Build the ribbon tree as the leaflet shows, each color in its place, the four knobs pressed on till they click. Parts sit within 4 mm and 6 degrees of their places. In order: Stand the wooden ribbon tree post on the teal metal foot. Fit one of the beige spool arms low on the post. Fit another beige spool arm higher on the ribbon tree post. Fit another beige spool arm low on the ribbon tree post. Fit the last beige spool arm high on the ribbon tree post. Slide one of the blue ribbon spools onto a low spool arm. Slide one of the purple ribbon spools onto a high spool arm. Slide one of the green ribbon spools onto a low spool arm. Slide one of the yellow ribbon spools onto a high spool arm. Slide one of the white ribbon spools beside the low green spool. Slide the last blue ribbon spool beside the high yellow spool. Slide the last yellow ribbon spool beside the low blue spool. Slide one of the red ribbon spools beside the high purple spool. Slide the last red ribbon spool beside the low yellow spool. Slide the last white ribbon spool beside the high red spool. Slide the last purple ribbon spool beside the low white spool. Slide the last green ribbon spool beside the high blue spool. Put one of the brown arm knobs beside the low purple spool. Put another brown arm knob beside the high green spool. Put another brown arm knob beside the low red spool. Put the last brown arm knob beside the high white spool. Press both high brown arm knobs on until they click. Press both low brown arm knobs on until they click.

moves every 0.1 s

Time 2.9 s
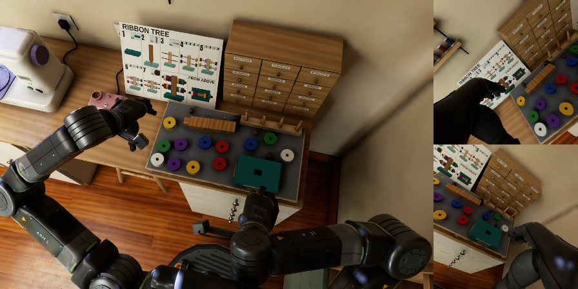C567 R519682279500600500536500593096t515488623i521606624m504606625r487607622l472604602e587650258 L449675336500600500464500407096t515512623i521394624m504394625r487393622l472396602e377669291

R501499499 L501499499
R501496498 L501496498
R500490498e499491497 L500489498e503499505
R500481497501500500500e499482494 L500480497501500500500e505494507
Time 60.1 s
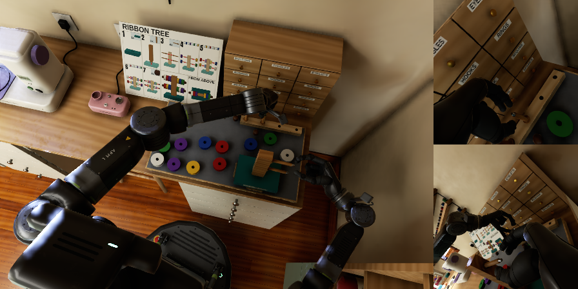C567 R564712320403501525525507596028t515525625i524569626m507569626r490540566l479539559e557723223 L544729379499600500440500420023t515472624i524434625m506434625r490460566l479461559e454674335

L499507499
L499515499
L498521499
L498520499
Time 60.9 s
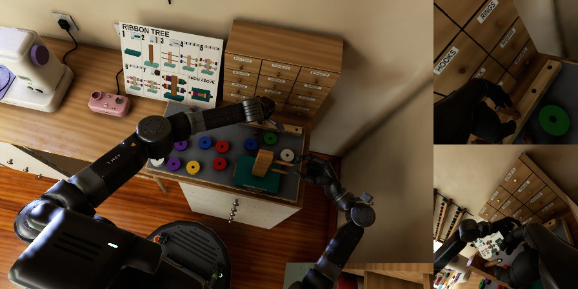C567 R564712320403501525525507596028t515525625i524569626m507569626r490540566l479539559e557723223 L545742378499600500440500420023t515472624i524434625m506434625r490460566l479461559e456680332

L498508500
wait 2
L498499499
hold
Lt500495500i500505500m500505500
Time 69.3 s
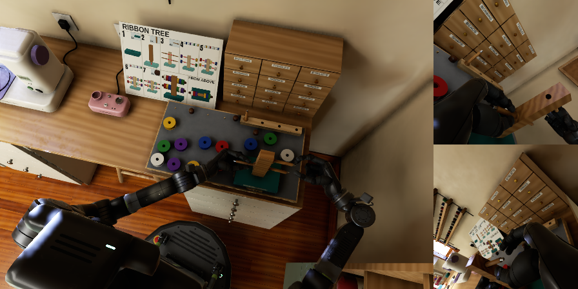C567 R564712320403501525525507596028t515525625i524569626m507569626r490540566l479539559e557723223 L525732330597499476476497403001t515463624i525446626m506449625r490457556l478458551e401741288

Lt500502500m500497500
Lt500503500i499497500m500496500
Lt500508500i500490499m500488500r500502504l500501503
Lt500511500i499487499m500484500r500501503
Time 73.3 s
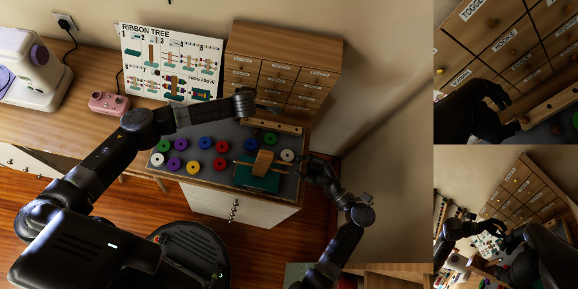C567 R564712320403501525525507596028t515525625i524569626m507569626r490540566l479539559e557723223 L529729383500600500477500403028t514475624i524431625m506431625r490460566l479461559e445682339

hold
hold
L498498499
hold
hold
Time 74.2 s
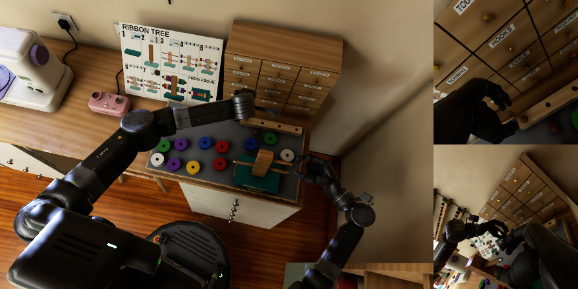C567 R564712320403501525525507596028t515525625i524569626m507569626r490540566l479539559e557723223 L528733382500600500477500403025t515472624i524432625m507433625r490460566l479461559e445683338

L499520500t500499500i500499500m500499500r500499500l500500501
L498519500t500497500i500501500m500501500r500500499l500501500e503505497
L498519499500500500500t500495499i500503500m500503500r500500497l500500498
L499516499t501493498m500504499r500500497l501500497
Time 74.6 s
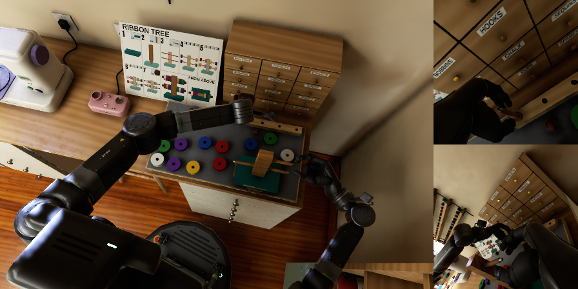C567 R564712320403501525525507596028t515525625i524569626m507569626r490540566l479539559e557722223 L528741382500600500477500403017t515467623i523435625m506435625r490460564l479461558e445686337

L499515499t500503501i500499501m500499501r500500501l500500501
Lt499506502i500499501m500498501r500500502l500500502
L498503500t499507502
L498499500r500500501
Lr500500501
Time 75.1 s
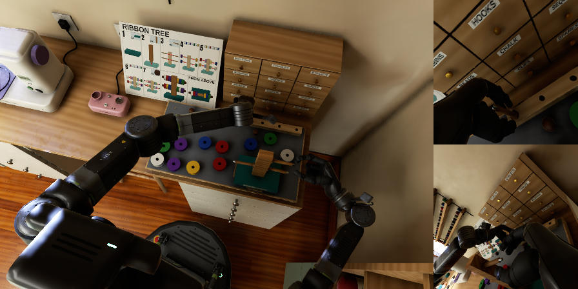C567 R564712320403501525525507596028t515525625i524569626m507569626r490540566l479539559e557723223 L528744382500600500477500403023t515472624i523434626m506434625r490460565l478461559e446688336

hold
Lt500494500i500506500m500505500
hold
Li500506500m500505500
Lt500495500i500506500m500505500
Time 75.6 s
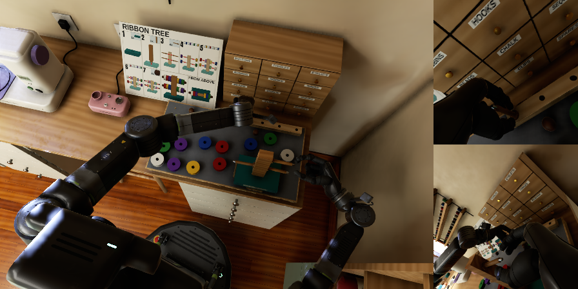C567 R564712320403501525525507596028t515525625i524569626m507569626r490540566l479539559e557723223 L528744382500600500477500403012t515467625i523440626m506439625r490460566l478461559e446688336

Lt500495500i500506500m500505500
Lt500495500i500506500m500505500
Lt500495500i500506500m500505500
Lt500500499i500502499m500506500
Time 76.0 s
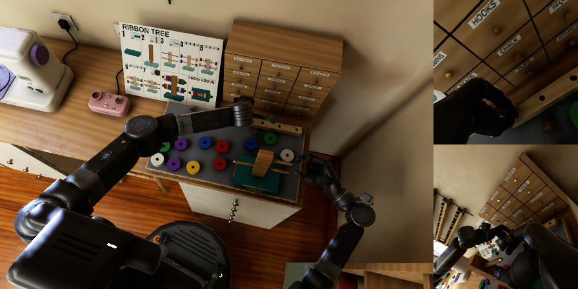C567 R564712320403501525525507596028t515525625i524569626m507569626r490540566l479539559e557723223 L528744382500600500477500403003t515463625i524446627m506444626r490460566l478461559e446688336

Lt500495498i499504498m500502498
Lt501491496i498505497m500502497r500500497l501500498
L499493499i499503498m500501498
L498482499t501489497i500502498m500502499r500500497l501500497
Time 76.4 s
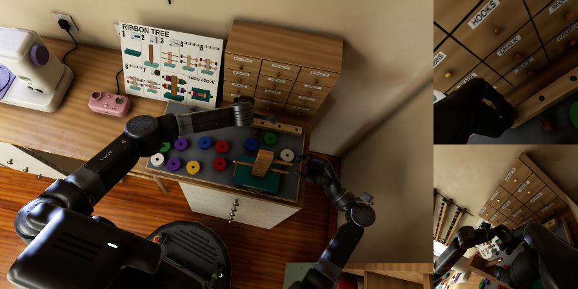C567 R564712320403501525525507596028t515525625i524569626m507569626r490540566l479539559e557723223 L528744382500600500477500403000t515462624i523450626m507444625r490460564l479461558e446687336

L498475499500501497500t501492498i500499499r500500497
L497477498498501493500m499504498r500500497l500500498
L495483494497502488500t502493498i500498500m499505498r500500497l500500498
L492484490496502483500i500498500r500500497l500500498
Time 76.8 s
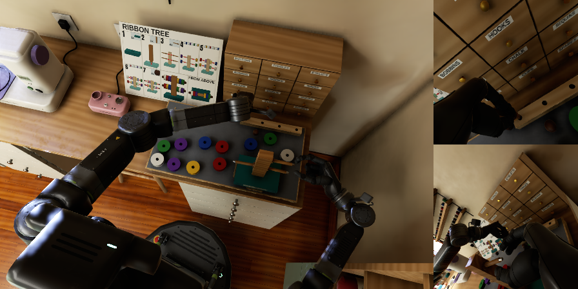C567 R564712320403501525525507596028t515525625i524569626m507569626r490540566l479539559e557723223 L528736381508600498476500403000t514462624i523451625m506444625r490460561l479461555e440686340

L489484485495502480500
L488484482495502478500t502491497i500499499r500499498l500499498e455515510
L488485479494502478500t502490497i500499499m500505498
L488485477494502479500i500500499r500499498l500499498
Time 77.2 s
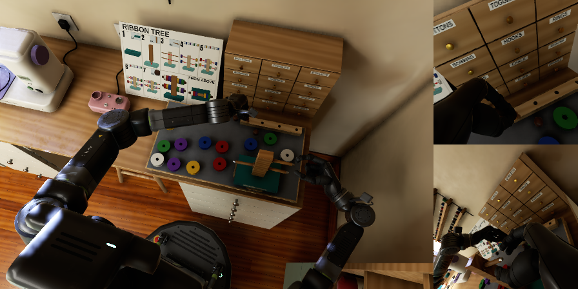C567 R564712320403501525525507596028t515525625i524569626m507569626r490540566l479539559e557723223 L525730375534594492473501404000t515461624i523451625m506444625r490459558l479460553e423692344

L487486475494501479500t502489497i500501499m500506498r499499498
L487487474494501478500m500507497l500499499
L487488473494501478500
L487488473494501478500t501490497i501498500r500498499l500499499
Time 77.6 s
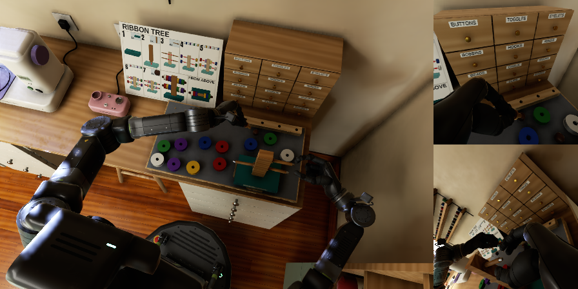C567 R564712320403501525525507596028t515525625i524569626m507569626r490540566l479539559e557723223 L522724365559579484473501404000t515460624i523453625m506444626r490458556l478459551e408701342

L488488471494500479500e467522486
L488489470494500479500e470523483
L489489470495500478500e473526479
L489491470495500478500e476530474
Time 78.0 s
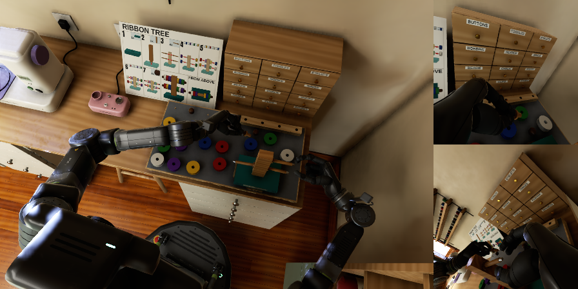C567 R564712320403501525525507596028t515525625i524569626m507569626r490540566l479539559e557723223 L518719354578559479473502404000t515460624i523453625m506444626r490457556l478458551e397710335

L490491469495499478500e479532469
L491491469495499478500
L493492469495498478500
L495493470495498478500
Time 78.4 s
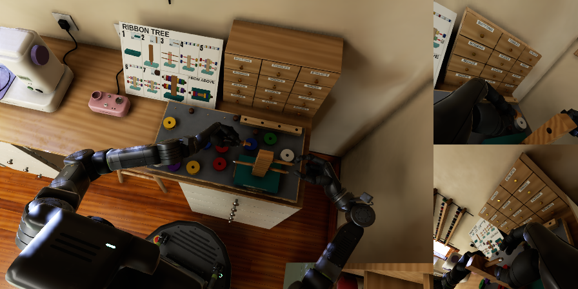C567 R564712320403501525525507596028t515525625i524569626m507569626r490540566l479539559e557723223 L515715342592532478475503403000t515460624i523453625m506444626r490457556l478458551e390722322

L498494472495498479500
L501495475496497480500
L504496481496497482500
L506498487497498486500t500492497i501496501
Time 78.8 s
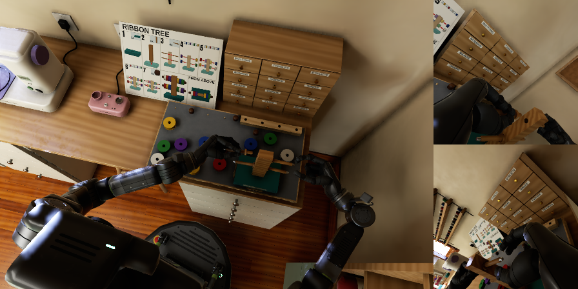C567 R564712320403501525525507596028t515525625i524569626m507569626r490540566l479539559e557723223 L516712332598506480479503402000t515460624i523453625m506444626r490457556l478458551e392735301

L505500494498498491500t499493497i501495501m500506497
L502500498t499494498r500500501l501500501
L500500500500500498500
Lr500501501
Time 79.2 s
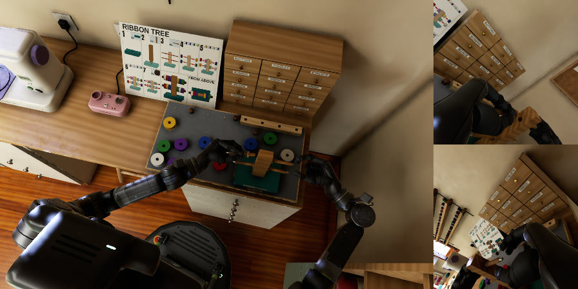C567 R564712320403501525525507596028t515525625i524569626m507569626r490540566l479539559e557723223 L518712331598498481481504402000t515460624i523452625m506443626r490457556l478458551e395739294

Lm500507497
L499499500
L500499499
L500499499500501501500
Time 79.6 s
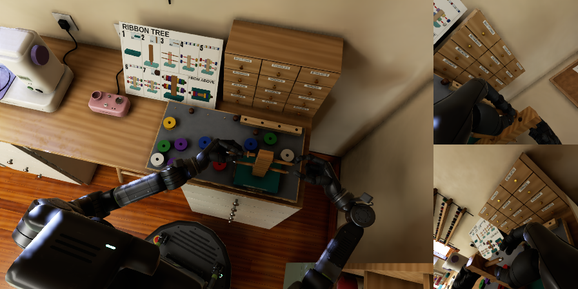C567 R564712320403501525525507596028t515525625i524569626m507569626r490540566l479539559e557723223 L518712331598498481481504402000t515460624i523452625m506443626r490458557l479458552e395738294

L501500499500502501500
L501500500500502501500
L501501499500502501500
L501500499501502501500
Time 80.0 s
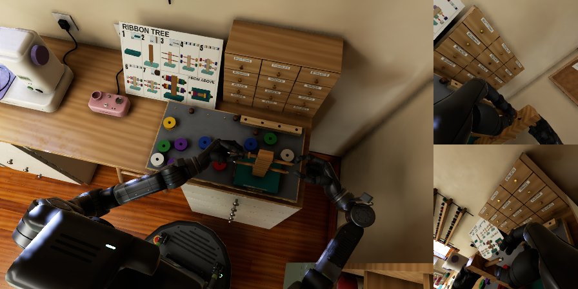C567 R564712320403501525525507596028t515525625i524569626m507569626r490540566l479539559e557723223 L518712330598499478478503402000t514460624i523452625m506443626r490458557l479458552e395738297

L502499499
L503499499500501501500
L504499499
L505499499
